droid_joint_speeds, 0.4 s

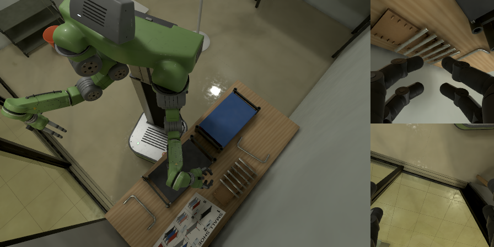R joints 33 -38 95 60 109 161 -15, 370 -387 239, 0 0 -100, 0 100 0, 126, tips 18 -74 147, 18 74 147, -18 74 147, -18 -74 147. L joints 27 -20 35 100 11 -145 35, 272 483 176, -36 58 -73, -90 -43 10, 20, tips 19 18 147, 18 -18 147, -18 -18 147, -18 18 146. Torso joints 711. Base. Camera 437 383 1303, -33 -11 -94, -39 92 3

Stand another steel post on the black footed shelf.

[0.00, 0.00, 0.00, 0.00, 0.00, 0.00, 0.00, 0.00, 0.000, 0.000, 0.000, 0.000, 0.000, 0.000, 0.000, 0.000, 0.000, 0.000, 0.000, 0.000, 0.32, 0.07, 0.06, -0.13, 0.21, 0.07, 0.46, 0.84, 0.000, 0.000, 0.000, 0.000, 0.000, 0.000, 0.000, 0.000, 0.000, 0.000, 0.000, 0.000, 0.000, 0.000, 0.000, 0.000]
